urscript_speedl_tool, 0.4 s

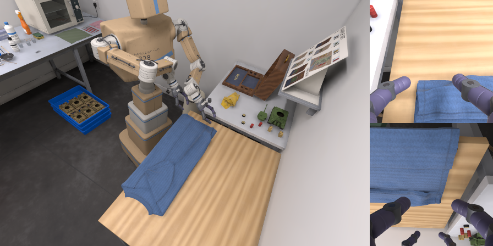R 86 863 913, 52 80 -30, 51 0 86, 49, tips 0 -34 146, 0 32 147. L 263 865 810, 65 65 -39, -51 0 -86, 50, tips 0 34 146, 0 -33 146. Base. Camera 1795, 8 75 66, 99 -10 0

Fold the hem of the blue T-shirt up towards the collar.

speedl(in_tool([0.055, -0.001, 0.075, 0.00, 0.00, 0.00]), a=5) # right
rq_move(154) # right
set_thumb([0.000, 0.000, 0.000]) # right
set_index([0.000, 0.000, 0.000]) # right
speedl(in_tool([-0.071, -0.001, 0.059, 0.00, 0.00, 0.00]), a=5) # left
rq_move(152) # left
set_thumb([0.000, 0.000, 0.000]) # left
set_index([0.000, 0.000, 0.000]) # left
set_base([0.000, 0.000, 0.000])
